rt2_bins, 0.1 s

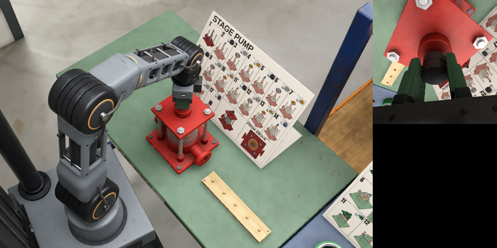R 399 146 240, 0 1 -100, 55 83 1, 30. Base. Camera 45 -479 1254, 27 46 -85, 88 -48 2

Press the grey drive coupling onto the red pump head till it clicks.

0 128 128 128 128 128 128 132 128 128 128
